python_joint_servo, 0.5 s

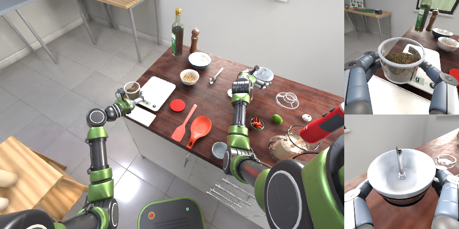R joints 21 21 82 -25 -29 126, 684 -594 79, 25 -92 -31, -96 -26 0, 98, tips 0 -57 145, 12 59 146, -12 58 146. L joints 2 4 108 66 -70 41, 658 101 104, 91 -30 -29, -31 -95 0, 68, tips 0 42 145, 12 -43 146, -12 -44 147. Torso joints 633. Base. Head -9 56. Camera 105 -12 696, 55 -8 -83, -15 -99 0
right.servo_j([0.371, 0.367, 1.433, -0.429, -0.513, 2.202])
right.gripper.move(0.098)
right.move_thumb(0.000, -0.057, 0.145)
right.move_index(0.012, 0.059, 0.146)
right.move_middle(-0.012, 0.058, 0.146)
left.servo_j([0.037, 0.068, 1.893, 1.155, -1.213, 0.711])
left.gripper.move(0.068)
left.move_thumb(0.000, 0.042, 0.145)
left.move_index(0.012, -0.043, 0.146)
left.move_middle(-0.012, -0.044, 0.147)
torso.move(0.633)
base.move(0.000, 0.000, 0.000)
head.move(-0.149, 0.979)

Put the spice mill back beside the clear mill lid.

right.servo_j([0.421, 0.486, 1.101, -0.868, -0.404, 2.676])
right.gripper.move(0.083)
right.move_thumb(0.000, -0.027, 0.145)
right.move_index(0.012, 0.032, 0.147)
right.move_middle(-0.012, 0.032, 0.146)
left.servo_j([0.038, 0.067, 1.895, 1.155, -1.214, 0.711])
left.gripper.move(0.053)
left.move_thumb(0.000, 0.015, 0.139)
left.move_index(0.012, -0.019, 0.143)
left.move_middle(-0.012, -0.020, 0.144)
